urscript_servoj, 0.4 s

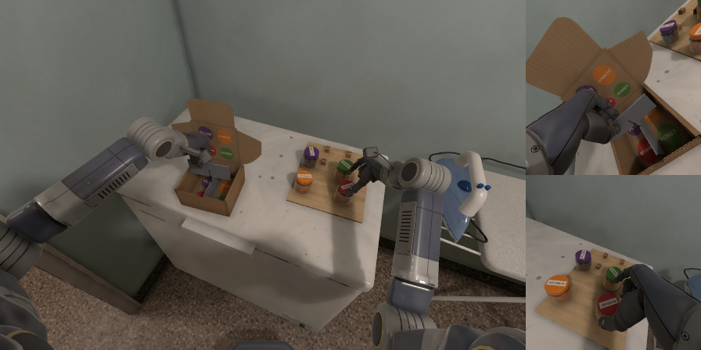R joints 23 23 -7 93 22 -76 13, 565 -261 104, 13 41 -90, 95 -31 0, 50, tips 15 4 124, 15 94 125, 6 44 74, -10 41 66, -22 39 60. L joints 46 65 -81 87 47 -58 19, 604 180 136, 10 5 -99, -93 36 -8, 0, tips 14 -39 124, 23 -53 125, 6 -51 125, -10 -43 56, -22 -41 51. Torso joints 652. Base. Head 0 49. Camera 112 0 659, 65 0 -76, 0 -100 0
servoj([0.4047, 0.4042, -0.1135, 1.6148, 0.3857, -1.3247, 0.2251]) # right
rq_move(122) # right
set_thumb([0.015, 0.004, 0.124]) # right
set_index([0.015, 0.094, 0.125]) # right
set_middle([0.006, 0.044, 0.074]) # right
set_ring([-0.010, 0.041, 0.066]) # right
set_little([-0.022, 0.039, 0.060]) # right
servoj([0.8012, 1.1391, -1.4217, 1.5131, 0.8245, -1.0135, 0.3316]) # left
rq_move(255) # left
set_thumb([0.014, -0.039, 0.124]) # left
set_index([0.023, -0.053, 0.125]) # left
set_middle([0.006, -0.051, 0.125]) # left
set_ring([-0.010, -0.043, 0.056]) # left
set_little([-0.022, -0.041, 0.051]) # left
set_torso([0.652])
set_base([0.000, 0.000, 0.0000])
set_head([0.0007, 0.8633])

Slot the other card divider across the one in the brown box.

rq_move(146) # right
set_thumb([0.015, 0.010, 0.124]) # right
set_index([0.015, 0.085, 0.125]) # right
set_ring([-0.010, 0.040, 0.065]) # right
set_little([-0.021, 0.040, 0.059]) # right
servoj([0.8175, 1.0721, -1.4541, 1.4825, 0.7859, -0.9298, 0.2860]) # left
set_thumb([0.015, -0.057, 0.117]) # left
set_index([0.022, -0.044, 0.122]) # left
set_middle([0.006, -0.041, 0.121]) # left
set_ring([-0.010, -0.042, 0.056]) # left
set_little([-0.021, -0.041, 0.051]) # left
set_head([0.0018, 0.8614])
